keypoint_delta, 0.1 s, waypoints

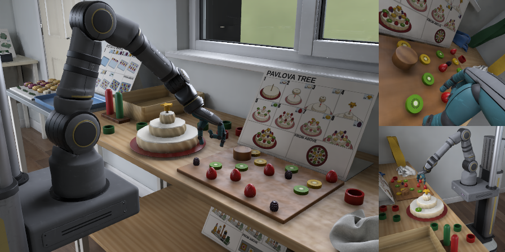R 64 416 1071, 0 100 0, 96 0 -30, 33, tips 12 8 104, 12 70 106, 5 37 62. Base. Camera 515, 0 32 95, 100 1 0

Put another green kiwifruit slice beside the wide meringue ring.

R500525498504499498496499502t500500500i500500500m500500500 B500500500
